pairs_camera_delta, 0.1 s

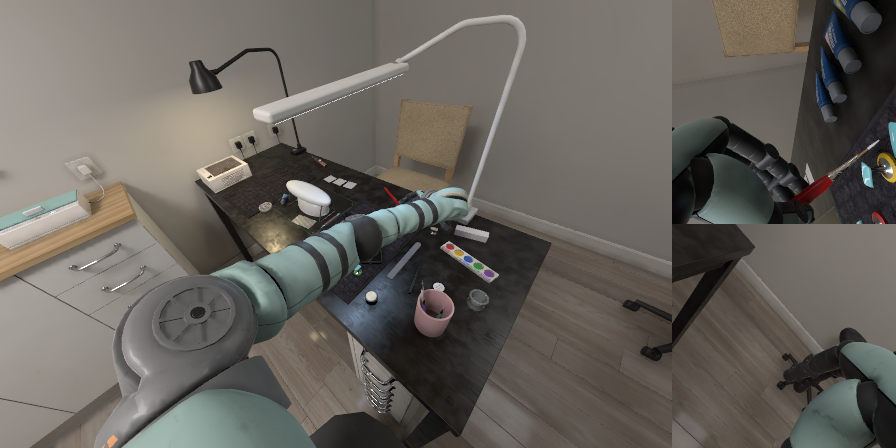R 474 291 265, 12 74 66, 71 -53 46, 81, tips 13 -10 103, 18 89 104, 3 90 105. L 224 -59 758, -61 30 73, -34 73 -59, 5, tips 13 -29 105, 20 -45 106, 6 -48 106. Base. Head 46 35. Camera 586, -12 -74 -66

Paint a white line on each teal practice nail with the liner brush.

R: position x=+0 y=+0 z=+0 rotation rx=-0.1 ry=+0.0 rz=+0.0 thumb thumb_x=+0 thumb_y=+0 thumb_z=+0 | L: position x=+4 y=+4 z=+5 rotation rx=+0.3 ry=+0.1 rz=-0.1 grip=-5 thumb thumb_x=+2 thumb_y=-10 thumb_z=-3 index index_x=-1 index_y=+7 index_z=-2 middle middle_x=+0 middle_y=+3 middle_z=-1 | base forward=+0 left=+0 turn_left=+0.0
